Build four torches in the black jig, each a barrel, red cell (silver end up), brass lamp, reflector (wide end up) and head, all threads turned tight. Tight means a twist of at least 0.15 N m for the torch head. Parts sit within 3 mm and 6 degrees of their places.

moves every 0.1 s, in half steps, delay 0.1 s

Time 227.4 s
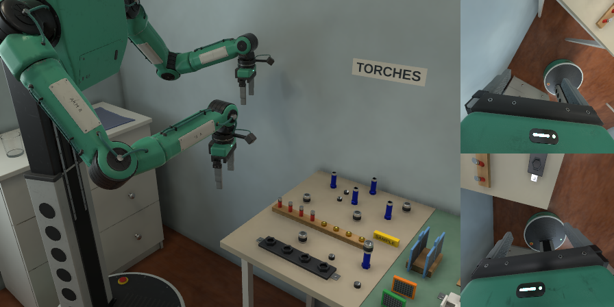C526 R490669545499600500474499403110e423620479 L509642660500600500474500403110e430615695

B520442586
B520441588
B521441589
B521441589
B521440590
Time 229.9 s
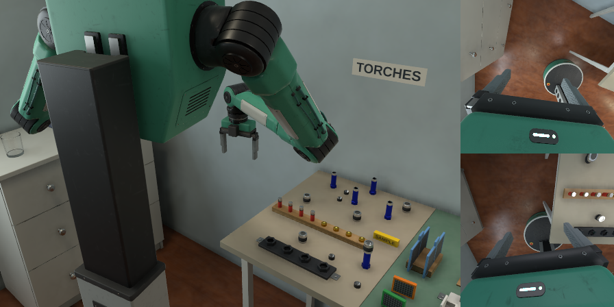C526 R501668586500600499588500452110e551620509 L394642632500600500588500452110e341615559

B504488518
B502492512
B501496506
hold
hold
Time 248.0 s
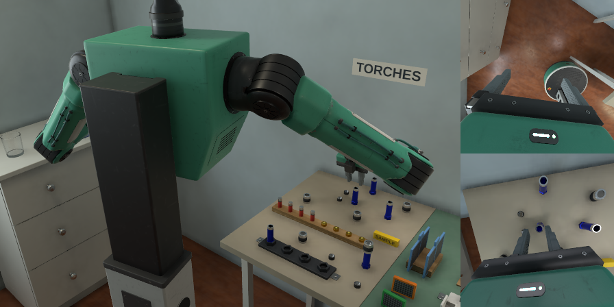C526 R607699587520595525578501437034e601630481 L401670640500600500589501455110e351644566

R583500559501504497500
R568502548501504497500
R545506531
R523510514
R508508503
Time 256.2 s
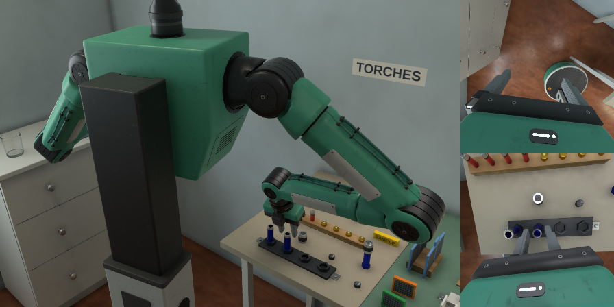C526 R538701519517595526583500444034e594632441 L401670640500600500589501455110e351644566

R569494567492490506500
R576498572492490506500
R577498574492490506500e531478548
R576496572491490504500
R576496572491488504500
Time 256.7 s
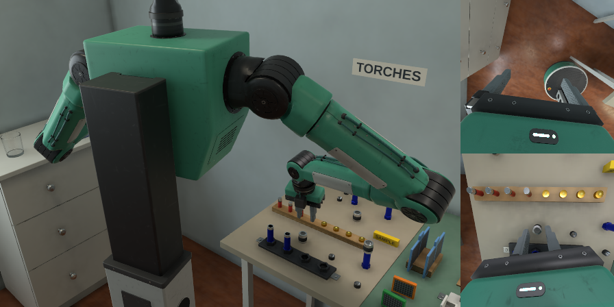C526 R557700538511597520587500451034e602627452 L401670640500600500589501455110e351644566

R576498572492488506500
R577498574493490505500
R576498572493490503500
R576498572491488504500
R576498572491488504500
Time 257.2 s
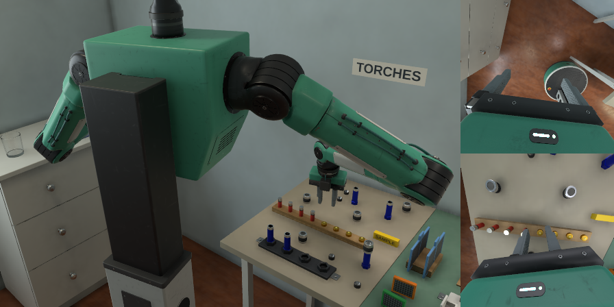C526 R577700557505599513592500461034e604626466 L401670640500600500589501455110e351644566

R577498574491490504500
R576498572490490502500
R576498572490490502500e495496582
R571500566492490501500
R563502558492492501500
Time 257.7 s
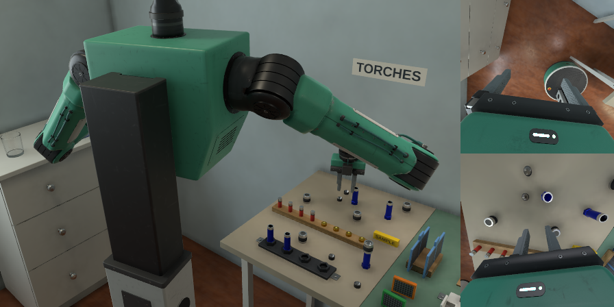C526 R595700575501600504595501469034e604626482 L401670640500600500589501455110e351644566

R546506542494494500500
R527508523
R512508508
R503506501
hold
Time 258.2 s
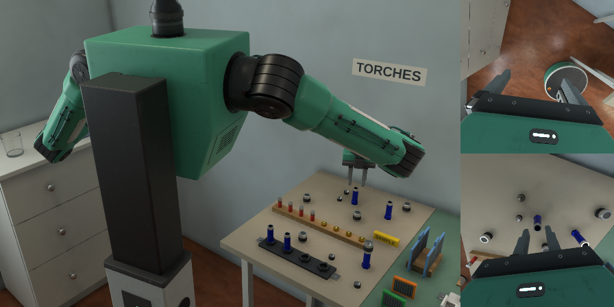C526 R606702585500600500596500473034e601626494 L401670640500600500589501455110e351644566

hold
hold
R501514497500498500500
R500530496
R498534496
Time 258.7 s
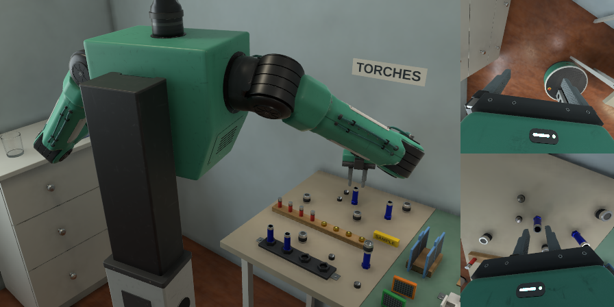C526 R606704585500600500597500474034e600627495 L401670640500600500589501455110e351644566

R499526498
R499514498
hold
hold
R499498498500500500479
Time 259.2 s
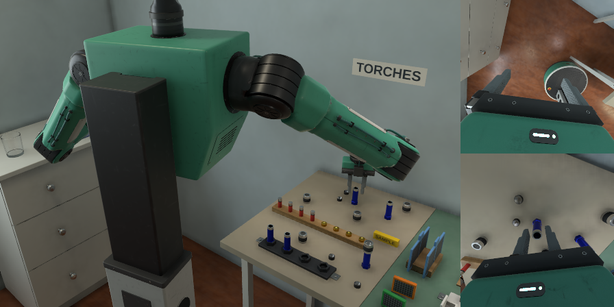C526 R606709585500600500597500474034e599629495 L401670640500600500589501455110e351644566

hold
hold
hold
R498496496
R494482492500504500500
R488468481500508500500
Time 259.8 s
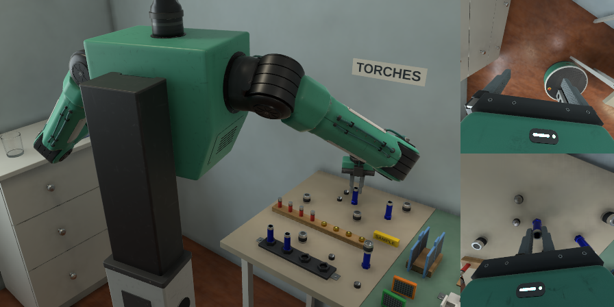C526 R605709584500600500596500474019e600628494 L401670640500600500589501455110e351644566

R468462455500510500500
R448464427501512502500e525486429
R436470410501514502500
R435478406500514500500
R432486405500514500500
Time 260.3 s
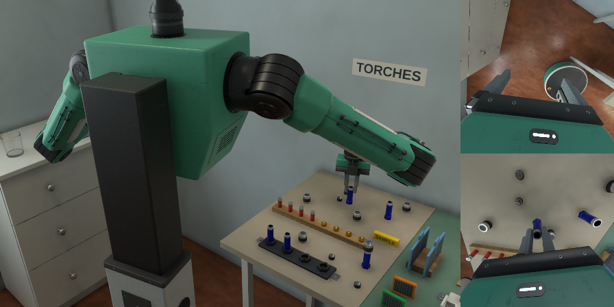C526 R594700569500600501593500464019e605625476 L401670640500600500589501455110e351644566

R431490407499514503500
R430490406499514503500
R432492405498514501500
R432492405500514500500
R432492405500512500500
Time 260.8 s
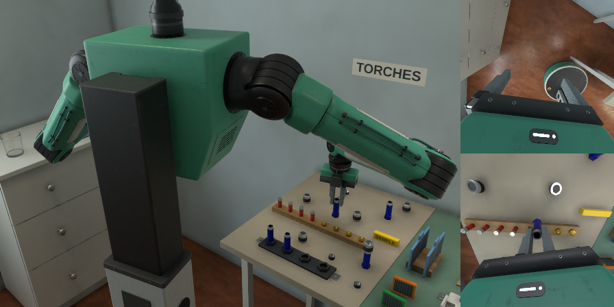C526 R577698545500600500588500452019e606621457 L401670640500600500589501455110e351644566

R429492404500512500500e504474446
R430492406498514501500
R431496407499514503500
R433500407499514503500
R437508411500514500500
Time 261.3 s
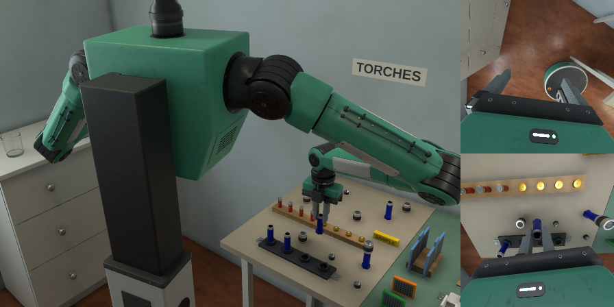C526 R558696520500600500581500442019e606615443 L401670640500600500589501455110e351644566

R443514422500512500500
R460522445500510500500
R480526472500508500500
R492522490500506500500
R498512496
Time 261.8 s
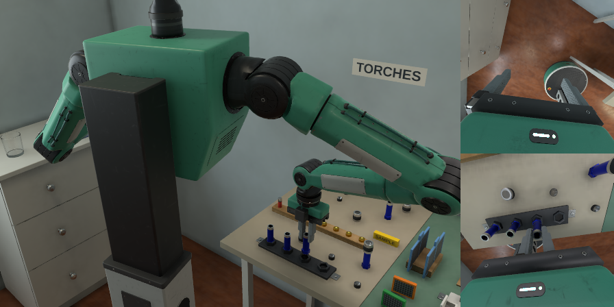C526 R548701506500600500576500435019e604616438 L401670640500600500589501455110e351644566

hold
hold
hold
R500500500
R500504500
R499508498500498500500
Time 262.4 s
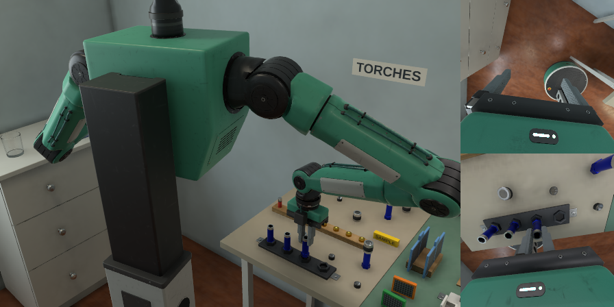C526 R548703506500600500575500434019e603617438 L401670640500600500589501455110e351644566

R498510496
R499510498
R499510498
R499512498
R499512498
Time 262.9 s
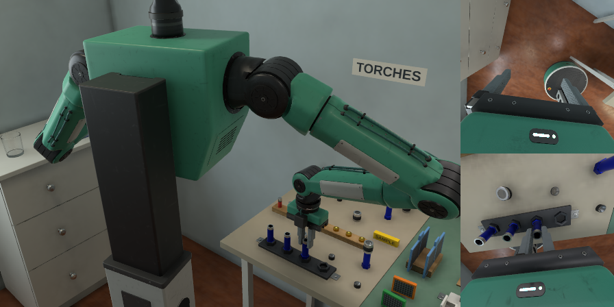C526 R548705506500600500576500434019e602618438 L401670640500600500589501455110e351644566

R499508498
hold
R499498498
hold
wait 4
R499500498500500500515
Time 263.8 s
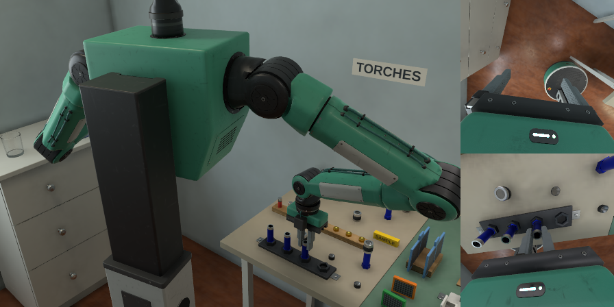C526 R548707506500600500576500434019e602619438 L401670640500600500589501455110e351644566

hold
hold
hold
R501490497
R501474497
R512464508
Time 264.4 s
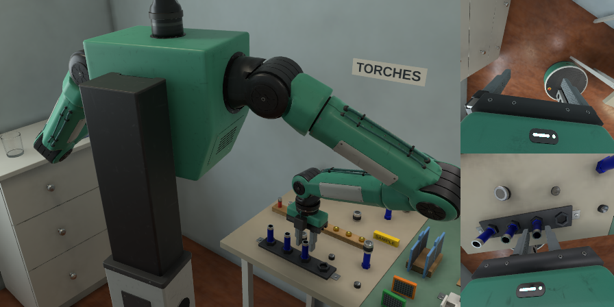C526 R548706506500600500576500434034e602619438 L401670640500600500589501455110e351644566

R536472524500498500500
R563482541500496500500
R583490554500496500500
R593494563500496500500
R597496566500494500500
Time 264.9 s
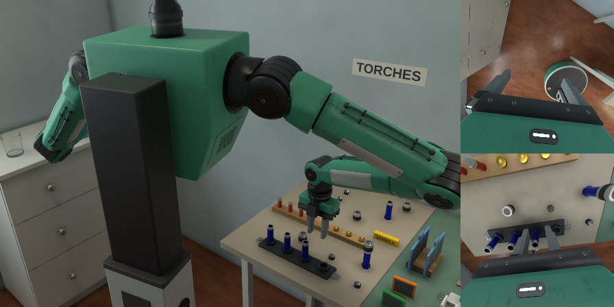C526 R560700514500600500577500436034e606613440 L401670640500600500589501455110e351644566

R598496563500494500500
R598496563502494499500
R596498564502494499500
R596498564500494500500
R596498564500494500500
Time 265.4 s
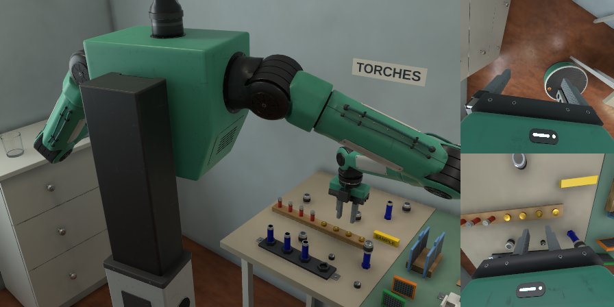C526 R585700531500600500580501440034e609612447 L401670640500600500589501455110e351644566

R596496564501494497500
R596498564501494497500e503514555
R596500564
R595500562500494500500
R587502559500494500500
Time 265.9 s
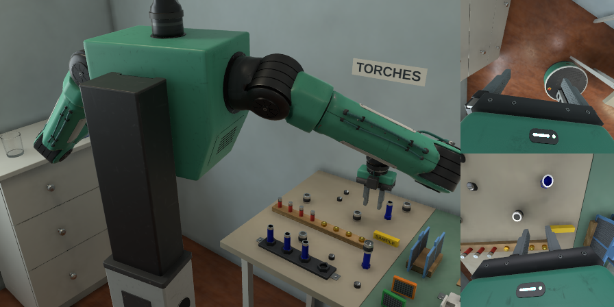C526 R614700550499600500583500444034e609617463 L401670640500600500589501455110e351644566

R573504550501494497500
R551508533501496497500
R528508516
R511506506
R502504499
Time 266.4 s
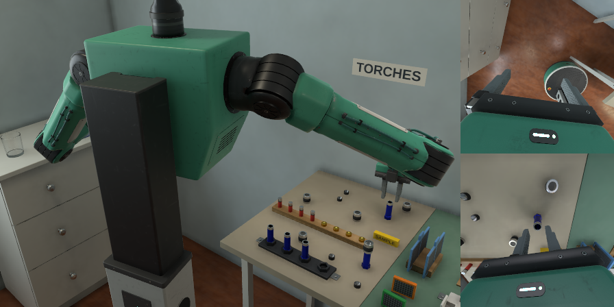C526 R628702560499600500585501448034e608620473 L401670640500600500589501455110e351644566

R499502498
hold
hold
hold
R499514498
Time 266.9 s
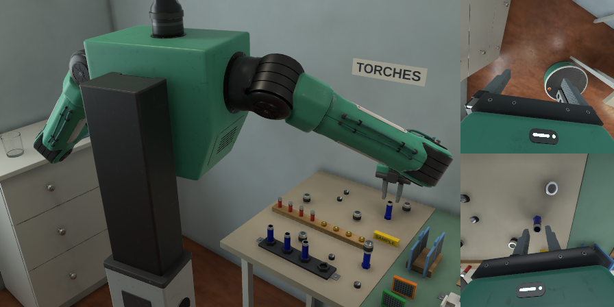C526 R628702560500600500585500448034e608620473 L401670640500600500589501455110e351644566

R499528498
R497532499
R499526498
R499514498
R499504498
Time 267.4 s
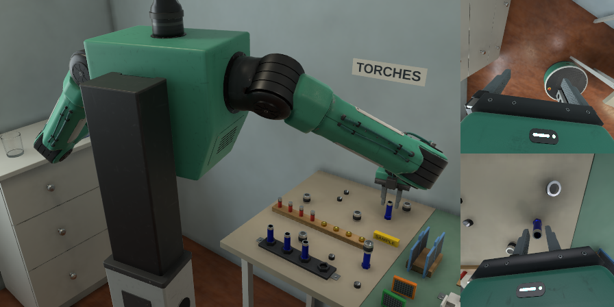C526 R628709560500600500585500448034e606623475 L401670640500600500589501455110e351644566

hold
R499498498500498500479
hold
hold
R497498499
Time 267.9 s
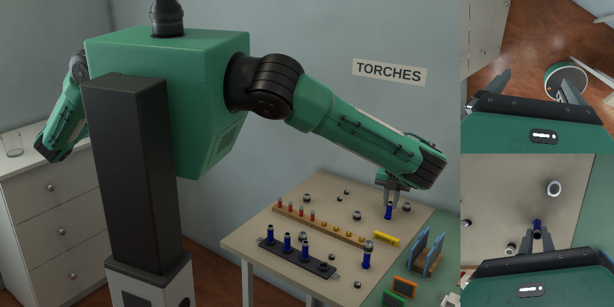C526 R628709560500600500586500448019e606623475 L401670640500600500589501455110e351644566

R497488497500502500500
R492472492
R477458477500504500500
R455454454500506500500
R434460436500506500500e516464430
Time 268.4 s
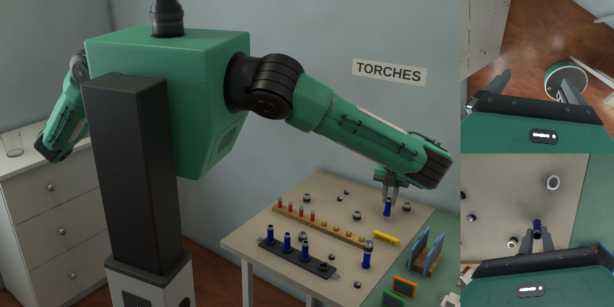C526 R623702556500600500584500446019e608620468 L401670640500600500589501455110e351644566

R423472426500506500500
R418484424501506502500
R417490422501506502500
R417494422501506502500
R417496420498506501500
